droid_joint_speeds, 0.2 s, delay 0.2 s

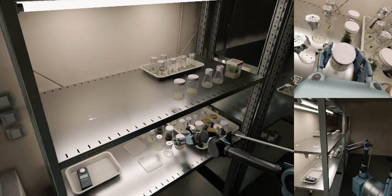R joints -35 -2 113 24 38 150, 785 445 994, 49 65 -57, 80 -60 0, 71. Camera -370 480 1960, 86 15 -49, 17 -98 1

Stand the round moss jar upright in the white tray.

[0.01, -0.07, -0.15, 0.01, 0.00, -0.01, 0.52]
